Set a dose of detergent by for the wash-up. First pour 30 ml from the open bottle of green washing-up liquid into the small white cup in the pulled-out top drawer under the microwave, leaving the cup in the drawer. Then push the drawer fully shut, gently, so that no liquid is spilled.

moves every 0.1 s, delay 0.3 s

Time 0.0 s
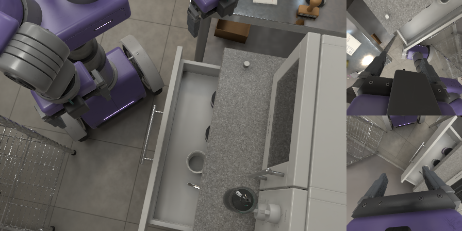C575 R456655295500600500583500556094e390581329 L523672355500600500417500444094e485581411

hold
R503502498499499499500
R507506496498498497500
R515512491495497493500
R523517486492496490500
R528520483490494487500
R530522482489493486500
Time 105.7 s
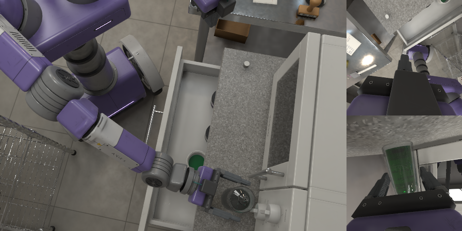C575 R544708250593518467533500594082e434660304 L523672355500600500417500444000e485581411

R461500519500500501481
R459504522501500502500
R458507525501500503469
R458510527501500503500
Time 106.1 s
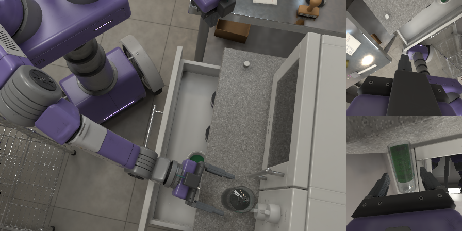C575 R529707256593518467534500594081e426643298 L523672355500600500417500444000e485581411

R459512528501500503485
R460516527502500504500
R461519526502500504487
R462523525501500503500
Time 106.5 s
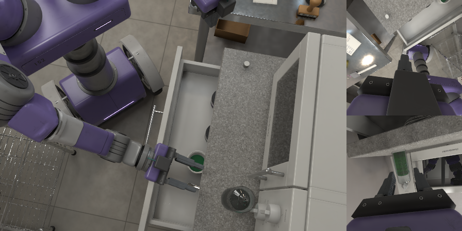C575 R511711268592523467534500594037e420633296 L523672355500600500417500444000e485581411

R463525525501500503488
R464527524502501503500
R468528521501501503495
R475531515501500503500
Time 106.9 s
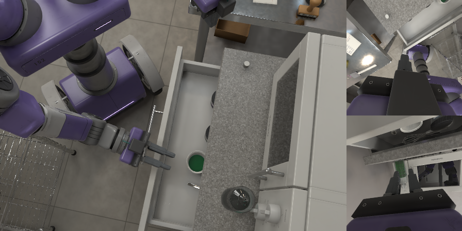C575 R496718278590528467535500594017e416633294 L523672355500600500417500444000e485581411

R483534511501500502495
R490536505
R495535502501500501500
R497526501
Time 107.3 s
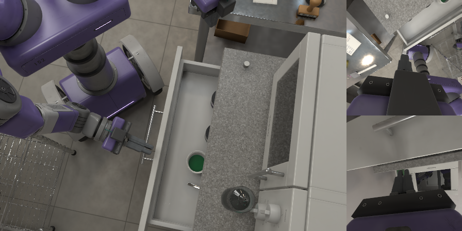C575 R482733286588532466536500593000e416642291 L523672355500600500417500444000e485581411

R498516501500500501500
R499508500
hold
hold
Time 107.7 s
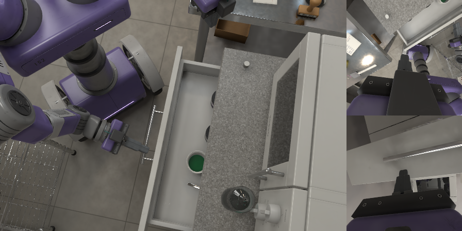C575 R481744287588533467536500593000e416653291 L523672355500600500417500444000e485581411

hold
R502500499
R505500499
R509500499
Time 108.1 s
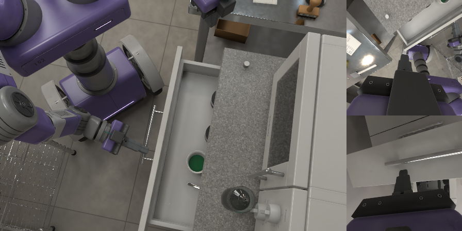C575 R481745287588534466536500593000e417653291 L523672355500600500417500444000e485581411

R512499498
R515499497
R517500497
R520500496
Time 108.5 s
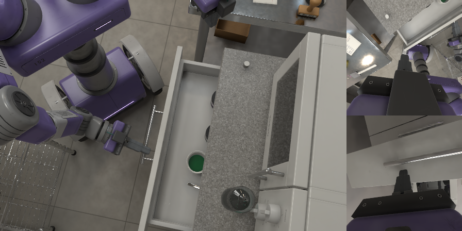C575 R483745286588534466536500593000e418653291 L523672355500600500417500444000e485581411

R525500495
R528500495
R528500495
R526500495
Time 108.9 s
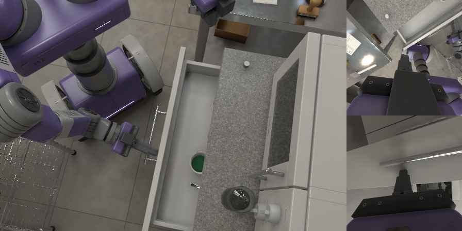C575 R492745284588534466536500593000e421654293 L523672355500600500417500444000e485581411

R526500495
R526500495
R527500495
R527500495
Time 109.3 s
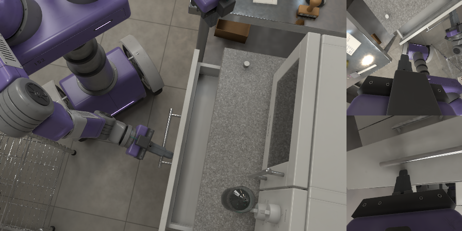C575 R502745282588534466536500593000e426655296 L523672355500600500417500444000e485581411

R526500495
R525501495
R523501496
R519501496
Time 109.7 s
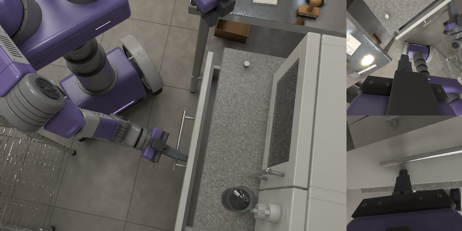C575 R514745280588534466536500593000e430658300 L523672355500600500417500444000e485581411

R516501497
R513501497
R511500498
R509501498
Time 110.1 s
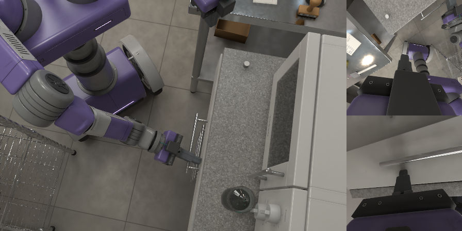C575 R523745278588534466536500593000e433662303 L523672355500600500417500444000e485581411

R507501499
hold
hold
hold
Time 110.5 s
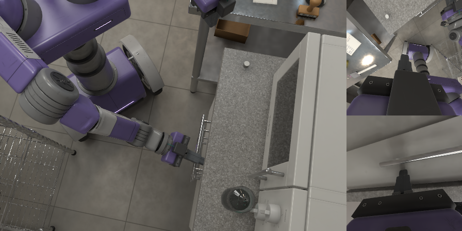C575 R528746278588534466536500593000e434664305 L523672355500600500417500444000e485581411

hold
hold
hold
hold
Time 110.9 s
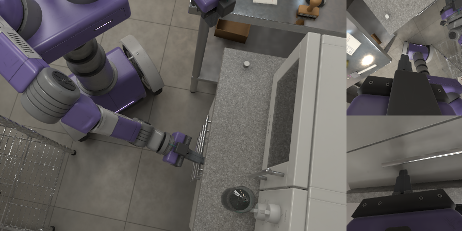C575 R528745278588534466536500593000e435663305 L523672355500600500417500444000e485581411

R493498501500500500510 L500500500500500500540
R484496502500500500533 L500500500500500500540
R473493505 L500500500500500500540
R466489507500500500540 L500500500500500500540
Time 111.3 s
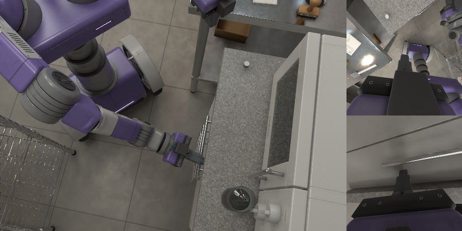C575 R527745278588534466536500593000e434663304 L523672355500600500417500444000e485581411

R462482507500500500540 L500500500500500500540
R461477507500500500540 L500500500500500500540
R462474507500500500540 L500500500500500500540
R465474507500500500540 L500500500500500500540
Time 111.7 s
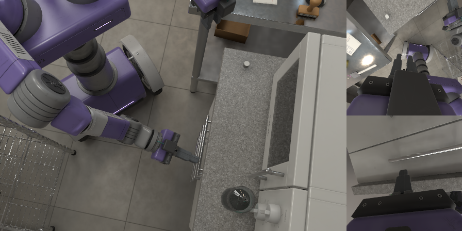C575 R515741280588534466536500593000e429652299 L523672355500600500417500444032e485581411

R473479505500500500540
R482486503500500500540
R492494501500499500540 L500500500
R498499501500499500530
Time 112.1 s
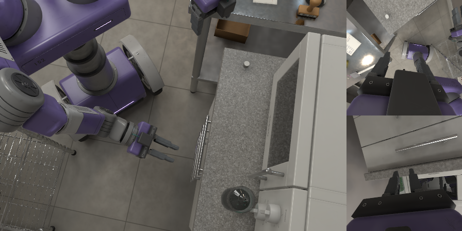C575 R498729283588534466536500593049e421639295 L523672355500600500417500444094e485581411

R500500500
hold
hold
hold
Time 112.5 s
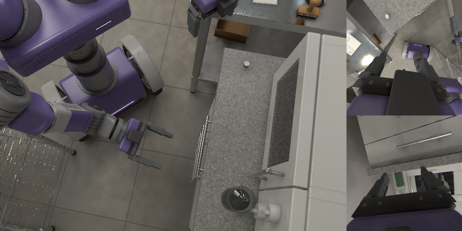C575 R496728284588534467535500594094e419637294 L523672355500600500417500444094e485581411

hold
hold
hold
hold
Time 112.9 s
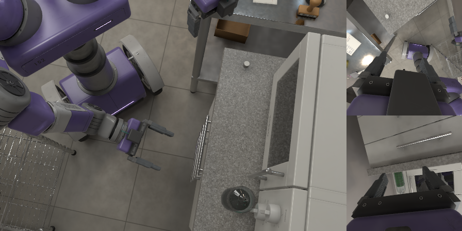C575 R496728284588534467535500594094e419637294 L523672355500600500417500444094e485581411

hold
hold
hold
hold
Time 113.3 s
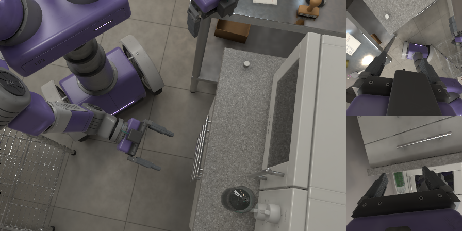C575 R496728284588534467535500594094e419637294 L523672355500600500417500444094e485581411

hold
hold
hold
hold
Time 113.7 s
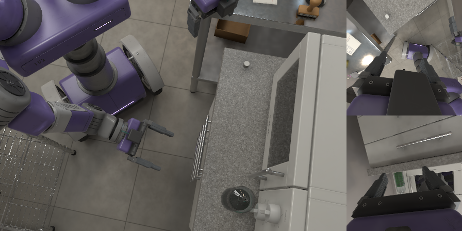C575 R496728284588534467535500594094e419637294 L523672355500600500417500444094e485581411

hold
hold
hold
hold
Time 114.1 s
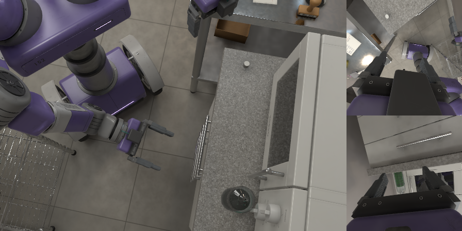C575 R496728284588534467535500594094e419637294 L523672355500600500417500444094e485581411

done
